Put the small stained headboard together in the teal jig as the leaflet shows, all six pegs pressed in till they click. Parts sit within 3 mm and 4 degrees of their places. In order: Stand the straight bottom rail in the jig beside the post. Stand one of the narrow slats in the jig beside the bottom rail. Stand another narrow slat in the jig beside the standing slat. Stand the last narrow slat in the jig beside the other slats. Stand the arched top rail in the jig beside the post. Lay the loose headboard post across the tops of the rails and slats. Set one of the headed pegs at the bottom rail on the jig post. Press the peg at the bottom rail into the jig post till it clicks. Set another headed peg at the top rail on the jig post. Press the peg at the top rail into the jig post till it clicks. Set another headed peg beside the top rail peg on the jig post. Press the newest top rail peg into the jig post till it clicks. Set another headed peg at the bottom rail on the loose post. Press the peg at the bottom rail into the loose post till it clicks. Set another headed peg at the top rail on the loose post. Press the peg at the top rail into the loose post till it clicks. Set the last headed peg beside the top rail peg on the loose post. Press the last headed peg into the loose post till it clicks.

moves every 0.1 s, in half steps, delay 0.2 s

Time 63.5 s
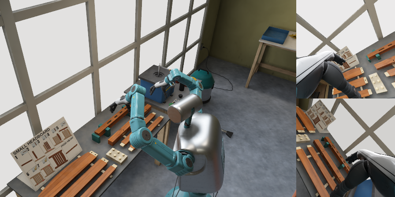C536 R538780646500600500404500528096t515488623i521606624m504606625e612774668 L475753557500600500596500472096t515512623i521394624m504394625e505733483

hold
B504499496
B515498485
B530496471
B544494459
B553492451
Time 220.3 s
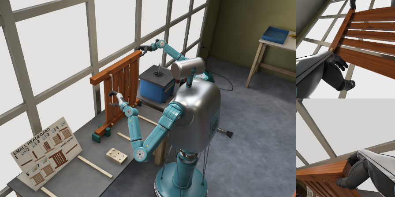C536 R495733721449534421416500554038t515518624i522571626m504572625e600754725 L450776610421549536513571431044t515483624i521424625m504424625e513805516

L500578451492486465500
L504576450492484465500
L505576450492484463500
L505576450492486463500
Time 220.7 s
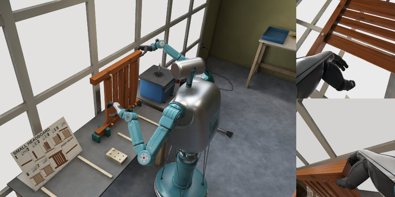C536 R495733721449534421416500554038t515518624i522571626m504572625e600754725 L450793600434570526538561431044t515483624i521424625m504424625e519805510

L505576450492486465500
L505576448492484465500
L503578448490484465500
L501580449492486463500
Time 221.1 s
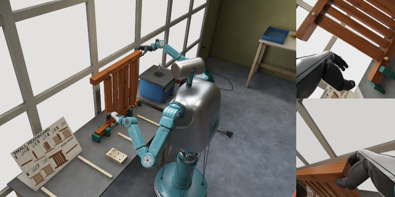C536 R495733721449534421416500554038t515518624i522571626m504572625e600754725 L452810589452586516559545433044t515483624i521424625m504424625e523804505

L497582449492486463500
L495584448492486465500
L493584448492486465500
L493584450492486465500
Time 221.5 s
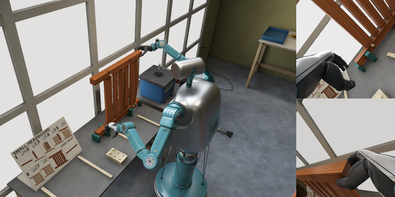C536 R495733721449534421416500554038t515518624i522571626m504572625e600754725 L453828577475597507575523438044t515483624i521424625m504424625e525802502

L493578460494490473500
L494570473496492480500
L497554486
L499536494497498497500
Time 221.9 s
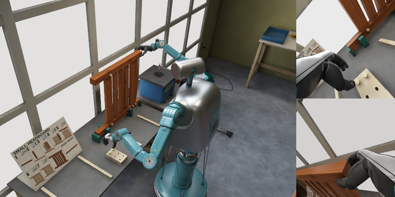C536 R495733721449534421416500554038t515518624i522571626m504572625e600754725 L452845568497600501583503444044t515483624i521424625m504424625e524801502

L500520498
Rt503538487i498475492 L500506500500500500500
hold
L500500500
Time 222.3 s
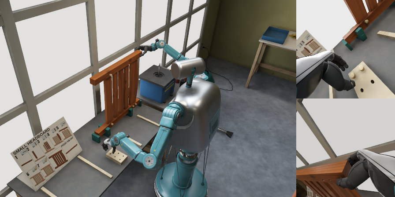C536 R495733721449534421416500554038t515518624i522571626m504572625e600754725 L452851566500600500584500446044t515483624i521424625m504424625e524803503

hold
L500506502t500494500i500506500m500506500
L500518502t500488500i500511500m500511500
L500524502t500488500i500512500m500512500
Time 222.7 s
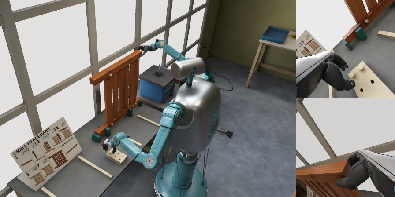C536 R495733721449534421416500554038t516518624i521571626m504572625e600754725 L452852566500600500584500446042t515482624i521425625m504425625e525803503

L500522500t500489500i500513500m500512500
L500516500t500490500i500506500m500506500
L500510500t500497500i500506500m500506500
Lt500496498i500506498m500502499
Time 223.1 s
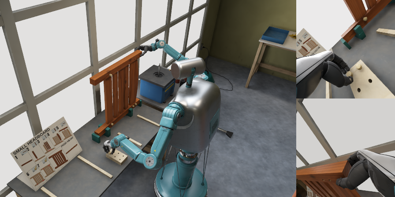C536 R495733721449534421416500554038t516518624i521571626m504572625e600754725 L452856567500600500584500446014t515468625i521439626m504439626e525804504

Lt502484493i499515494m500506497
Lt502480492i499515494
Lt502484494i499511495
Lt502481493i499514495m500504498
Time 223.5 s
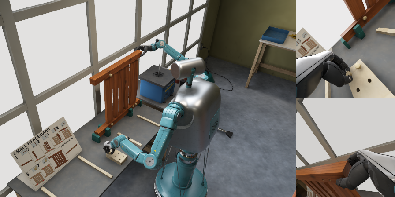C536 R495733721449534421416500554038t516518624i521571626m504572625e600754725 L452857567500600500584500446010t515466623i521441625m504442624e526804504

Lt503478491i499517493m500506497
hold
Lt503477491i498518492m501507497
Li498518493
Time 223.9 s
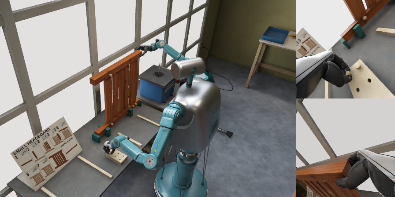C536 R495733721449534421416500554038t516518624i521571626m504572625e600754725 L452857567500600500584500446009t515465623i522441625m504443624e526804504

L500498500
L500482498m500506498
L500464500
L500450500
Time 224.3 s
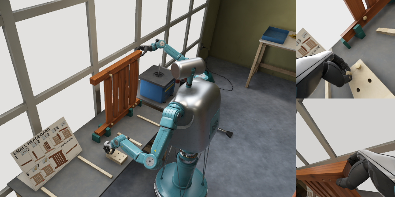C536 R495733721449534421416500554038t516518624i521571626m504572625e600754725 L452855567500600500584500446008t515465623i523442625m504443624e525804504

L500444500t503478492
L501436506500502502500t504479492
L504430518501502506500t504480492i497516493
L510430547501508514500t504481493m501505498
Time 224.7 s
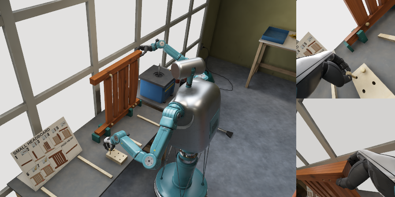C536 R495733721449534421416500554038t516518624i521571626m504572625e600754725 L452844567499600500584501445008t515465623i523442625m504443624e523800501

L518436574501512522500i498516494
L521438589500514529500
L522438591500516531500t503481493
L524436591502516530500
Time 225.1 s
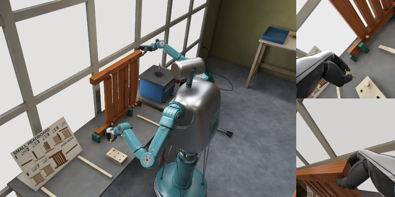C536 R495733721449534421416500554038t516518624i521571626m504572625e600754725 L455830580485599501579513439009t516466623i521441626m504443624e520802506

L523438589502516528500t502482494i498516494m500504498
L523438589502514528500
L523438589502516530500t503483494i499515494
L525438589502516530500t503483494
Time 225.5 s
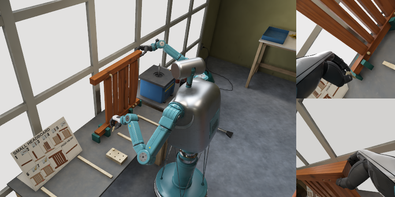C536 R495733721449534421416500554038t516518624i521571626m504572625e600754725 L459816599464593505567529432009t515466624i521441626m504443624e515807518

L527438586502516530500
L531438585500516531500
L532436583501516533500
L536434580503516532500
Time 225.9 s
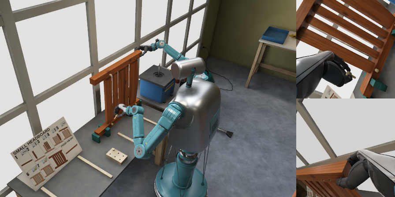C536 R495733721449534421416500554038t516518624i521571626m504572625e600754725 L464802618445583511550543425009t515466624i522442626m504443624e510810533

L539434577503516532500
L543432575503518532500
L546432570502518530500
L547432567502518530500
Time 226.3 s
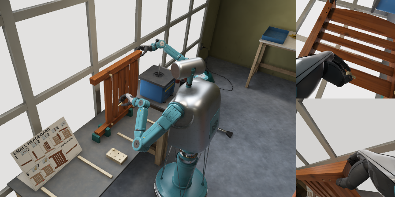C536 R495733721449534421416500554038t516518624i521571626m504572625e600754725 L472788635429568519530554421009t515466624i522442626m504443624e507810548

L548432569503516532500
L548432569503516532500e481476565
L548432569502516530500
L545432568500516531500
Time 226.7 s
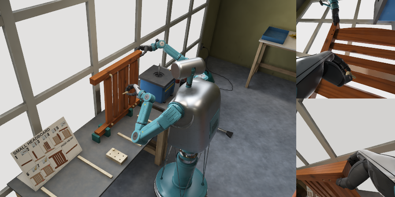C536 R495733721449534421416500554038t516518624i521571626m504572625e600754725 L481772650418550529508559420009t515466624i522442626m504443624e504807563

L548432569500516531500
L548434569502518530500
L546434570502518530500
L546434570502516530500t503481493i498517493
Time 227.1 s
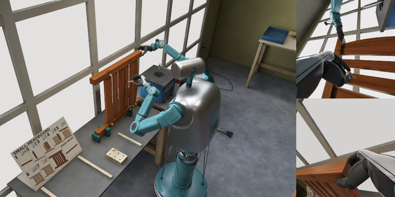C536 R495733721449534421416500554038t516518624i521571626m504572625e600754725 L491757665413531539485559420009t515466624i522442626m504443624e502800577

L546434570502516530500t504478492i497518492m501505498e491450553
L543436568502516530500t504475490i497520491m501506497e490446547
L541440565502516528500
L526454554503514522500
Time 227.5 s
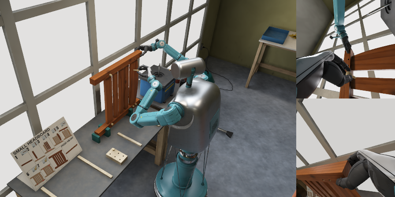C536 R495733721449534421416500554038t516518624i521571626m504572625e600754725 L501743680413511549464554424009t516466624i519441626m504444624e500790588

L507470541501510514500t503474489e485460517
L495486524e480466504
L494496510t500480493i502516494m501503499e483476498
L497500503t500482494i503515494e491488496
